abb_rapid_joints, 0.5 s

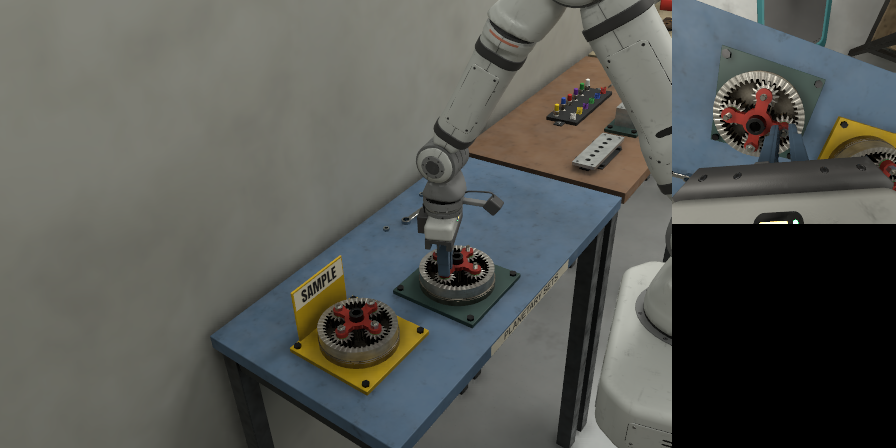R joints 6 26 127 0 27 166, 465 -43 74, -1 0 -100, -14 99 0, 13. Torso joints 538. Base. Camera 143 881 814, 42 -73 -54, -89 -44 -11
MoveAbsJ [6.1,26.0,127.5,0.3,26.9,165.9], vmax, fine, tool0;
g_MoveTo 12.7;
Set_torso [538.3];
Set_base [0.0,0.0,0.0];

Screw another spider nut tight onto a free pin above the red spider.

MoveAbsJ [5.9,26.0,127.3,0.0,27.1,144.1], vmax, fine, tool0;
g_MoveTo 19.1;
